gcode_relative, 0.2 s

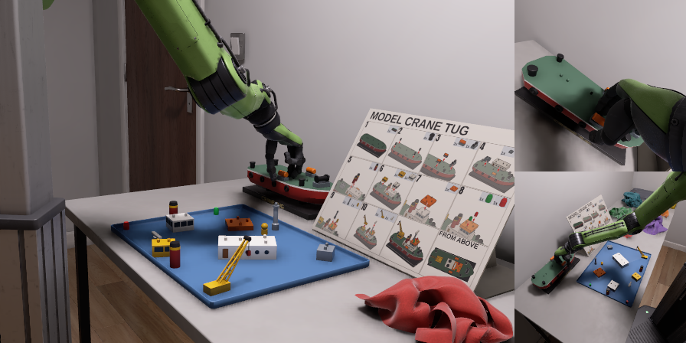R 493 -476 85, 0 -2 -100, 60 -80 2, 40, tips 15 19 124, 24 74 125, 6 74 125, -10 40 64. Base. Camera -889 -443 397, 98 2 -22, 3 -100 2

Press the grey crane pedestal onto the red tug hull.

G91 G1 X0.1 Y1.3 Z2.7 A0.0 B0.0 C0.0 S39.8
